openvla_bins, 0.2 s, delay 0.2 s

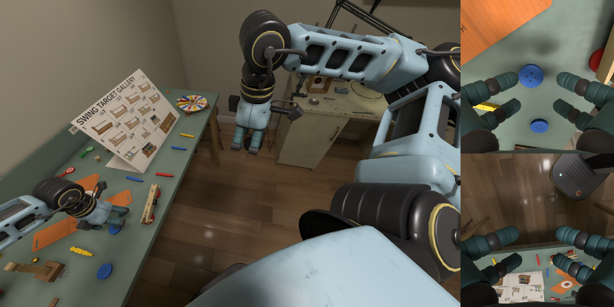R 49 -23 414, 0 64 76, -31 73 -61, 35, tips 19 -26 110, 19 26 110, -19 26 110, -19 -26 110. L -395 232 555, 0 63 78, 100 -5 4, 38, tips 19 27 111, 19 -27 111, -19 -27 111, -19 27 111. Base. Head -32 50. Camera 620, 0 -64 -77

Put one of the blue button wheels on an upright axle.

128 128 128 128 128 128 81 128 128 128 128 128 128 128 128 128 128 128 128 128 128 128 128 128 128 86 128 128 128 128 128 128 128 128 128 128 128 128 128 128 128 128 128
